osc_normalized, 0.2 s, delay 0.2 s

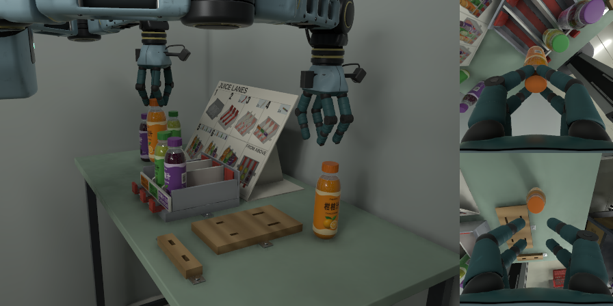R 600 -271 224, 0 0 -100, -9 -100 0, 30, tips 19 -23 131, 19 23 131, -19 23 131, -19 -23 131. L 403 114 253, -1 1 -100, -74 -67 0, 2, tips 19 7 130, 19 -10 131, -19 -14 131, -19 13 131. Base. Camera 63 -836 397, 49 83 -27, 86 -50 1

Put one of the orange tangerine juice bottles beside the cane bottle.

[0.000, 0.000, 0.000, 0.000, 0.000, 0.000, 0.47, 0.000, 0.000, 0.000, 0.000, 0.000, 0.000, 0.000, 0.000, 0.000, 0.000, 0.000, 0.000, -0.010, 0.002, -0.163, 0.007, 0.010, 0.007, 1.00, 0.000, 0.000, 0.000, 0.000, 0.000, 0.000, 0.000, 0.000, 0.000, 0.000, 0.000, 0.000, 0.000, 0.000, 0.000]
